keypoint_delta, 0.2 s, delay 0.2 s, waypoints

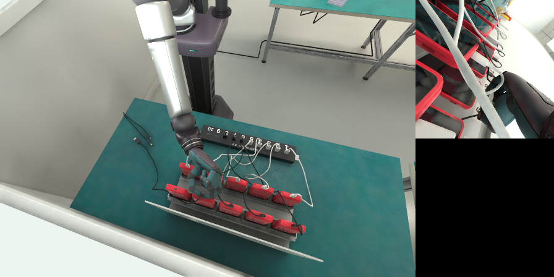R -47 542 89, -25 10 -96, 97 1 -25, 2, tips 17 34 106, 18 57 109, 7 45 63, -10 43 56, -22 41 51. Base. Camera 754, -5 89 45, 100 6 0

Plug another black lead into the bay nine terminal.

R500500500505501499496501502t503518488i504481486m500500500r500500499l501499500 B500500500
